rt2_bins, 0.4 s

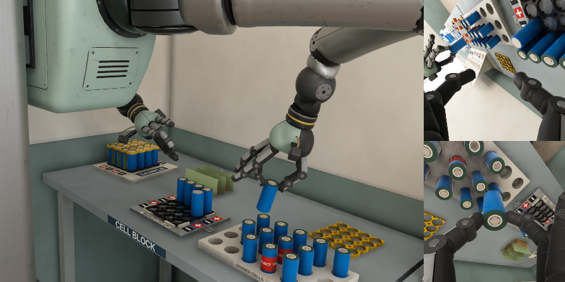R 403 -224 196, -1 32 -95, -65 72 25, 25, tips 0 -22 144, 23 84 143, 0 21 146, -23 78 145. L 434 128 183, 3 -87 -49, 61 41 -68, 47, tips 0 33 144, 23 -100 131, 0 -31 147, -23 -101 130. Base. Camera -371 -715 511, 73 64 -25, 67 -74 5

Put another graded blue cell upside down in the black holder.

0 130 173 132 187 123 126 234 128 128 128 128 128 128 128 128 128 128 128 128 125 145 136 81 119 116 161 128 128 128 128 128 128 128 128 128 128 128 128 128 128 128
